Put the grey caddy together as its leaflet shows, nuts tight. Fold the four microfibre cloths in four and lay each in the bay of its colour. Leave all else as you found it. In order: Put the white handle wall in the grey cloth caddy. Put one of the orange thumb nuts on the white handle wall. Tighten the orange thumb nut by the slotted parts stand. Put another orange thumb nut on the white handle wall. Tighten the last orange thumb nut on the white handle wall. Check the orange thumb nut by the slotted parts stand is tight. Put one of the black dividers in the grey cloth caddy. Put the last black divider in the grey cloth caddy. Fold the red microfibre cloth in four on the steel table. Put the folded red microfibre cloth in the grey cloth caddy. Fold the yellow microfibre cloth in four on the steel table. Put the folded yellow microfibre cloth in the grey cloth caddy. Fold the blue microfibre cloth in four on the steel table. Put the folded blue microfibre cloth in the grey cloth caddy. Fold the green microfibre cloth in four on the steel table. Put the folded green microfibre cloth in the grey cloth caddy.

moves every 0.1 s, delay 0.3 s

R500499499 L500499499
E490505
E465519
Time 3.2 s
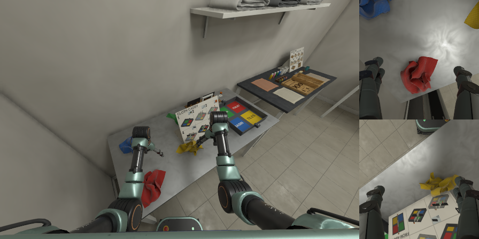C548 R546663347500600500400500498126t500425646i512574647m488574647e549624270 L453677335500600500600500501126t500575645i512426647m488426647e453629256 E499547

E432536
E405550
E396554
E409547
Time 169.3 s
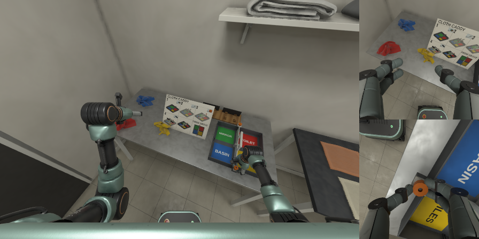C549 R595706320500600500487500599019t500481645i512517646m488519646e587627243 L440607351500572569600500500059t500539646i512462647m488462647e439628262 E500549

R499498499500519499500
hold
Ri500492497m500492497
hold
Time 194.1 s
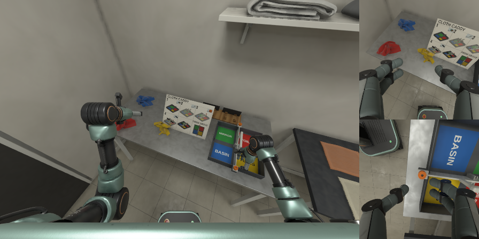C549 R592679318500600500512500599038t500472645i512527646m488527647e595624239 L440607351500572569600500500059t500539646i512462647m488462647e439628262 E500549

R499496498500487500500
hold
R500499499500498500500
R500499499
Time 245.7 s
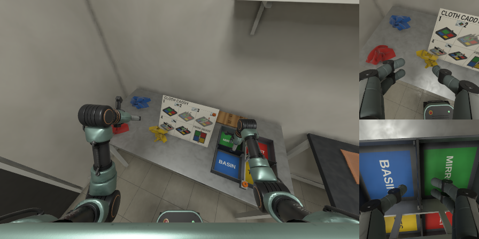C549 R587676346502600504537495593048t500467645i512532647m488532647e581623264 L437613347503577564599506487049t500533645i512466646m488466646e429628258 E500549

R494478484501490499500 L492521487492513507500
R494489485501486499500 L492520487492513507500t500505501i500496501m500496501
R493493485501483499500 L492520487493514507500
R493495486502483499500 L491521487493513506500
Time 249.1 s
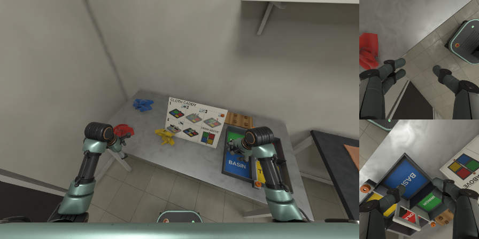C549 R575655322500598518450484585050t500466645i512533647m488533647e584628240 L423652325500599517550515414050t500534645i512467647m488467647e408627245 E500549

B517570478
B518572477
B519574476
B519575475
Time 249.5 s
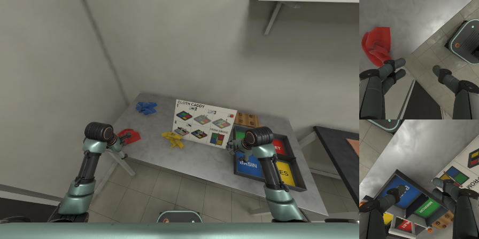C549 R575655322500598518450485585050t500466645i512533647m488533647e584628240 L423652325500599517550515414050t500534645i512467647m488467647e408627245 E500549

B519576476
B519575476
B518573477
B518572476
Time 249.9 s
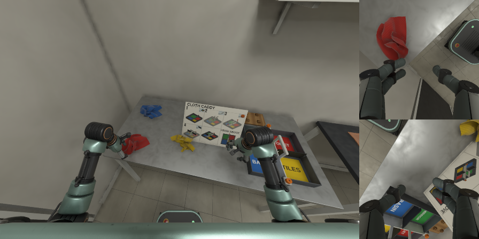C549 R575655322500598518450485585050t500466645i512533647m488533647e583628240 L423652325500599517550515414050t500534645i512467647m488467647e407627245 E500549

B517570477
B516565479
B516564480
B515559481
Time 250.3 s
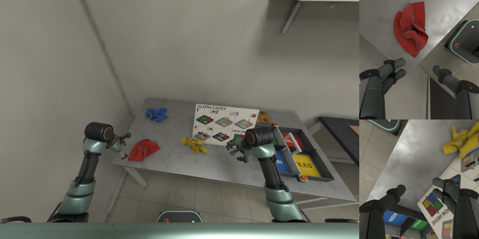C549 R575655322500598518450485585050t500466645i512533647m488533647e585628239 L423652325500599517550515414050t500534645i512467647m488467647e409627245 E500549

B513554482
B511548484
B510542486
B509537488
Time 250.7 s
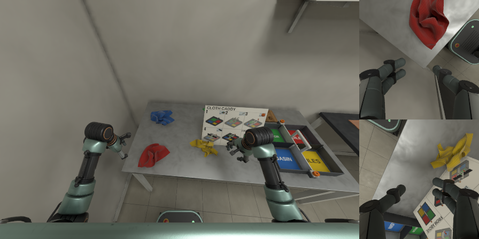C549 R576655322500598518450485585050t500466645i512533647m488533647e586628239 L423652325500599517550515414050t500534645i512467647m488467647e410627244 E500549

B507530491
B506523493
B504516495
B502510497
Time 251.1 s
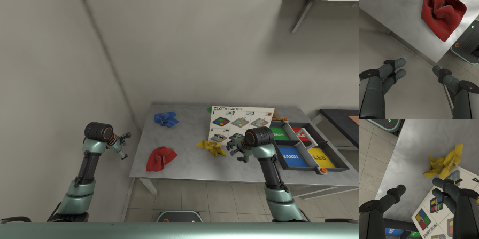C549 R576655322500598518450485585050t500466645i512533647m488533647e587628239 L423652325500599517550515414050t500534645i512467647m488467647e411627244 E500549

hold
hold
hold
hold
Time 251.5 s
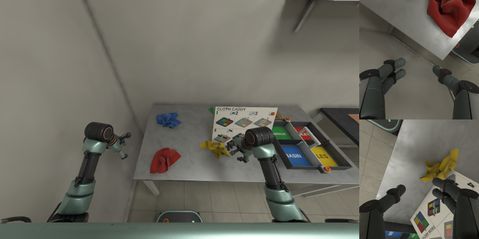C549 R576655322500598518450485585050t500466645i512533647m488533647e588628239 L423652325500599517550515414050t500534645i512467647m488467647e412627243 E500549

hold
hold
hold
hold
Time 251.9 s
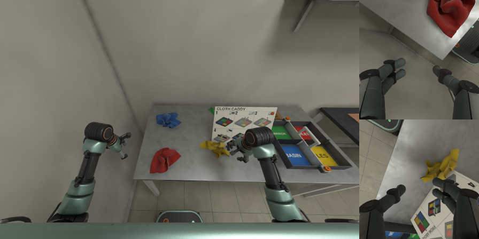C549 R575655322500598518450485585050t500466645i512533647m488533647e587628239 L423652325500599517550515414050t500534645i512467647m488467647e411627243 E500549

hold
L504503497499505500500t500501500i500499500m500499500
L508508496499510500500
L512512494498514499500
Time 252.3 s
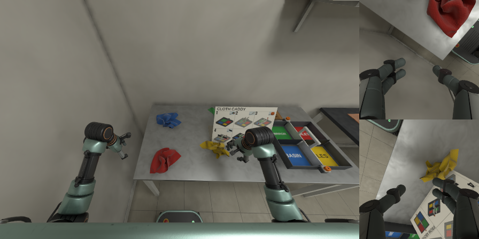C549 R575655322500598518450485585050t500466645i512533647m488533647e587628239 L423652325500599517550515414050t500534645i512467647m488467647e411627243 E500549

L514513494498517499500
L515514493497518499500
L516515493497518499500
L515514493497518499500
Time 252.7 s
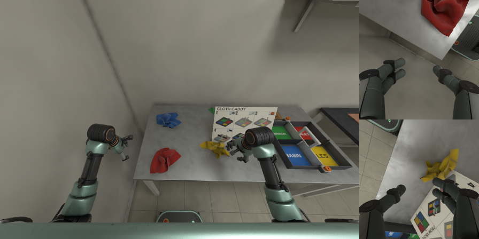C549 R575655322500598518450485585050t500466645i512533647m488533647e587628239 L426656324503599515537513408051t500535645i512466647m488466647e416629242 E500549

L515515493498518499500
L514514494498518499500
L515515493497518499500
L515514494497519499500
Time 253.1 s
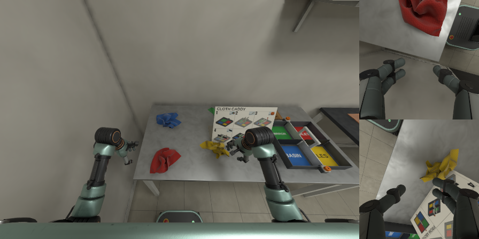C549 R575655322500598518450485585050t500466645i512533647m488533647e587628239 L433662321508599509511508401051t500535645i512466647m488466647e423631241 E500549

L515515493498518499500
L515514494498518499500
L515515493497518499500
L515514494497518499500
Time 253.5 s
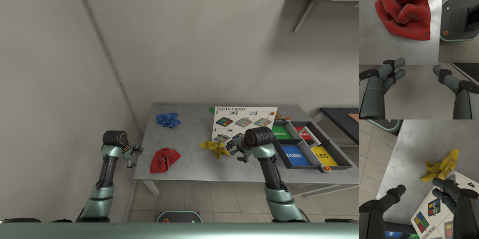C549 R575655322500598518450485585050t500466645i512533647m488533647e587628239 L439669319511599503485505401051t500535645i512466647m488466647e431632240 E500549

L515515493498518499500
L515516494498518500500
L515519494499518500500
L515522495499519500500
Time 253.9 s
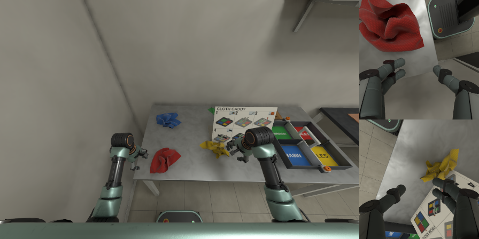C549 R575655322500598518450485585050t500466645i512533647m488533647e587628239 L445675316512599496461501408051t500535645i512466647m488466647e439633240 E500549

L515524495500518500500
L512520497500515500500
L509516497500511500500
L505508499500506500500
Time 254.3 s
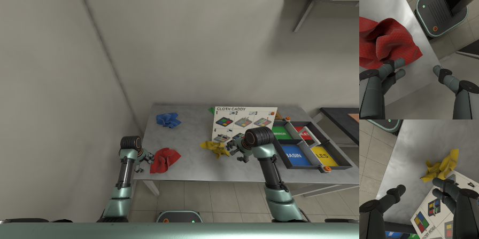C549 R575655322500598518450485585050t500466645i512533647m488533647e587628239 L451684314511599491438500421051t500535645i512466647m488466647e446633240 E500549

hold
hold
hold
L499502499t500497500i500503500m500503500
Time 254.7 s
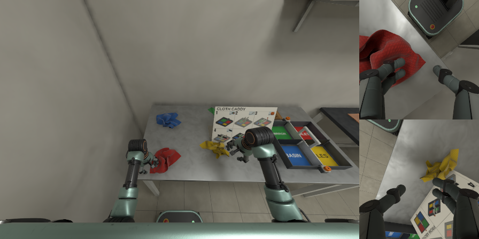C549 R575655322500598518450485585050t500466645i512533647m488533647e587628239 L455689314509599490428499430051t500535645i512466647m488466647e449632240 E500549

L498506499t500487498i500510498m500510498
L497510499501500499500t500497499i500503499m500503499
L496512500t500486497i500512498m500512498
L496513500t500504501i500498501m500498501
L497513500
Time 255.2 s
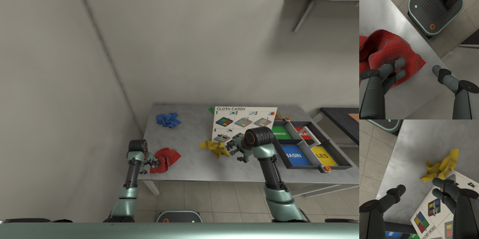C549 R575655322500598518450485585050t500466645i512533647m488533647e587628239 L454691314509599490428500430040t500528645i512471646m488471646e448632240 E500549

L498513499
L499512499
L500510499
L500507500
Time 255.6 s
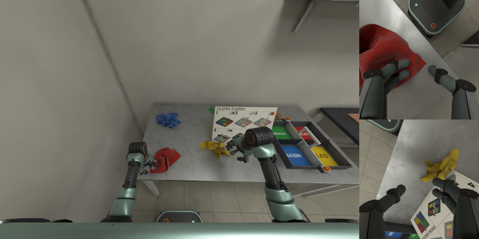C549 R575655322500598518450485585050t500466645i512533647m488533647e587628239 L453696314510599490428501430038t500528645i512473646m488473646e447633240 E500549

L499504500
Lm500499500
hold
hold
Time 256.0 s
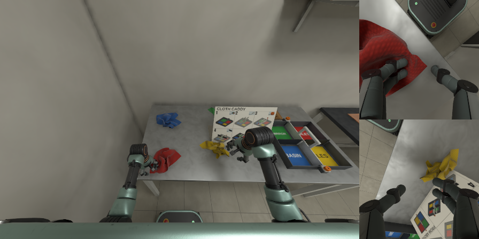C549 R575655322500598518450485585050t500466645i512533647m488533647e587628239 L453700314510599491428501430043t500531645i512471647m488471646e446632241 E500549

Lt500495500i500505500m500504501
hold
Li500505500
Lt500496500i500505500m500505500
Lt500496500i500505500m500505500
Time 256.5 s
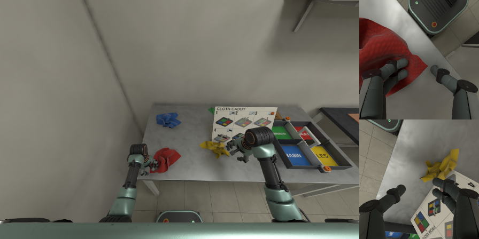C549 R575655322500598518450485585050t500466645i512533647m488533647e587628239 L453700315510599491428501430037t500528645i512474647m488473646e446633241 E500549

Lt500496500i500505500m500505500
Lt500496500i500505500m500504500
Lt500496500i500505500m500504500
Lt500496500i500505500m500504500
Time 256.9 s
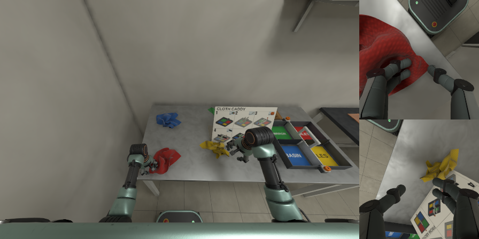C549 R575655322500598518450485585050t500466645i512533647m488533647e587628239 L453700315510599491428501430027t500523645i512479647m488478646e446632241 E500549

Lt500496501i500505500m500504501
Lt500496500i500505500m500503501
Lt500495500i500505500m500503501
Lt500494500i500505500m500504501
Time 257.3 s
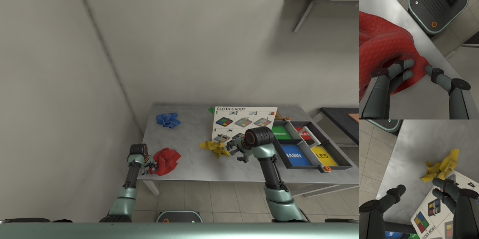C549 R575655322500598518450485585050t500466645i512533647m488533647e587628239 L453701314510599491428501430017t500518645i512485647m488483646e446632241 E500549

Li500505500m500504501
Lt500495500i500505500m500504500
Lt500495500i500506500m500504500
Lt500495500i500506500m500504501
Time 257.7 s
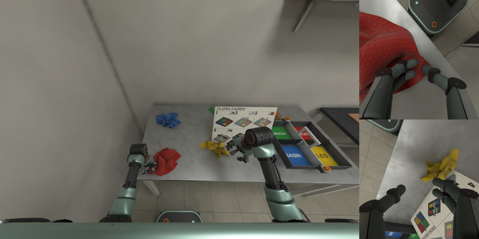C549 R575655322500598518450485585050t500466645i512533647m488533647e587628239 L453700315510599491428501430008t500513646i512490647m488487646e446633241 E500549

Lt500494500i500506500m500504501
Lt500496499i500506499m500504500
Li500505498m500502499
Lt500491496i500508496m500505498
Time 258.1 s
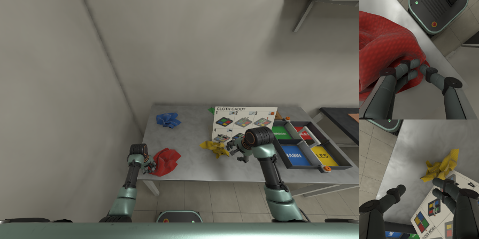C549 R575655322500598518450485585050t500466645i512533647m488533647e587628239 L453700315510599491428501430000t500510647i512494648m488491647e446632241 E500549

Lt500488495i500510495m500507497
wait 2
Lt500484492i500514493m500511495
Lt500477488i500520490m500516493
Lt500476487m500517493
Lt500476487m500517493
Li500522489
hold
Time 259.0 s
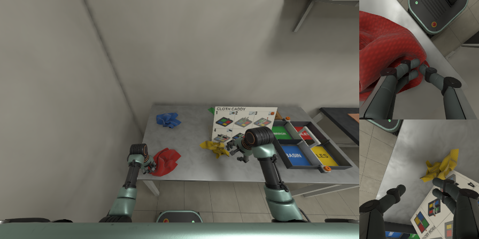C549 R575655322500598518450485585050t500466645i512533647m488533647e587628239 L453701314510599491428501430000t500508646i512494648m488492646e446632241 E500549

hold
L499499498m500516492
L499495498
L500491499
L500487501
L500485501
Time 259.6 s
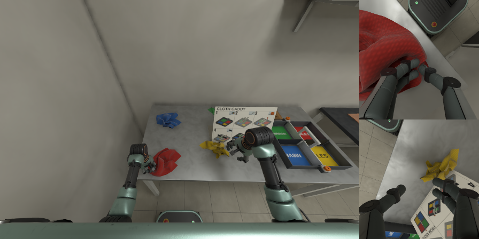C549 R575655322500598518450485585050t500466645i512533647m488533647e587628239 L453700314510599491428501430000t500507646i512493648m488493646e446633240 E500549

L499485502
L499485503
L498485504
L498486504
